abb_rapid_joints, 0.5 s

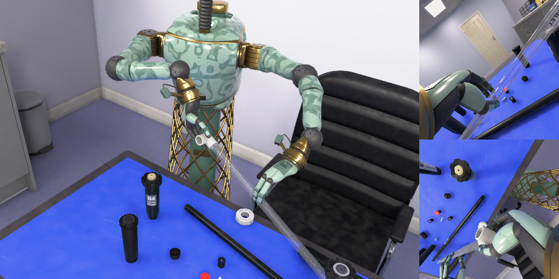R joints 89 12 102 93 76 73 37, 446 88 244, 62 70 -36, -32 -19 -93, 30, tips 9 18 104, 17 58 106, 4 64 106. L joints 105 43 36 54 19 -35 -81, 558 258 169, 22 -30 -93, -83 44 -34, 15, tips 13 -26 104, 18 -54 105, 3 -54 105. Torso joints 664. Camera 1330 227 848, -82 -12 -56, -18 98 6
T_ROB_R: MoveAbsJ [89.1,11.6,102.5,93.0,75.7,72.9,37.1], vmax, fine, tool0;
T_ROB_R: g_MoveTo 30.4;
T_ROB_R: Set_thumb [8.8,17.8,104.0];
T_ROB_R: Set_index [17.0,57.7,105.6];
T_ROB_R: Set_middle [4.3,64.0,105.7];
T_ROB_L: MoveAbsJ [104.9,43.4,35.9,54.4,18.7,-35.4,-81.4], vmax, fine, tool0;
T_ROB_L: g_MoveTo 15.0;
T_ROB_L: Set_thumb [12.8,-26.1,103.9];
T_ROB_L: Set_index [18.3,-53.8,105.2];
T_ROB_L: Set_middle [2.8,-53.6,104.6];
Set_torso [663.9];

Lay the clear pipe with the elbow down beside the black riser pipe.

T_ROB_R: MoveAbsJ [89.7,21.3,106.4,107.6,78.2,77.5,41.8], vmax, fine, tool0;
T_ROB_R: g_MoveTo 60.5;
T_ROB_R: Set_thumb [12.2,2.8,104.2];
T_ROB_R: Set_index [18.0,75.3,105.7];
T_ROB_R: Set_middle [3.3,76.3,105.5];
T_ROB_L: MoveAbsJ [105.1,43.5,35.9,54.7,18.7,-35.3,-81.4], vmax, fine, tool0;
T_ROB_L: g_MoveTo 0.3;
T_ROB_L: Set_thumb [13.8,-45.2,96.8];
T_ROB_L: Set_index [17.5,-39.9,100.3];
T_ROB_L: Set_middle [3.8,-46.6,101.6];
